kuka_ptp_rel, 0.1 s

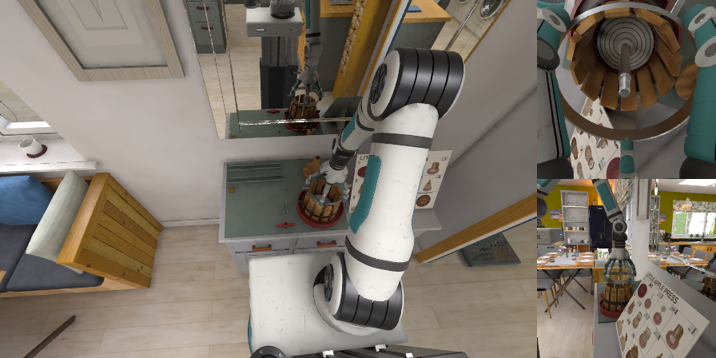R joints 15 37 119 2 24 14, 493 -116 205, 0 1 -100, 86 -51 0, 156, tips 0 -87 147, 83 -27 146, 51 69 147, -49 69 147, -81 -27 147. Torso joints 929. Base. Camera 13 179 1017, 55 -5 -83, -9 -100 0

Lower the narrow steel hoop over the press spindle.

PTP_REL {A1 -0.13, A2 0.32, A3 -0.11, A4 -0.66, A5 -0.11, A6 0.75}
GRIP(141.2)
SET_thumb({thumb_x 0.0, thumb_y -1.9, thumb_z 0.7})
SET_index({index_x 1.0, index_y 0.0, index_z 0.0})
SET_middle({middle_x 1.1, middle_y 1.0, middle_z 0.0})
SET_ring({ring_x 0.0, ring_y 1.0, ring_z 0.0})
SET_little({little_x -1.0, little_y -1.0, little_z 0.0})
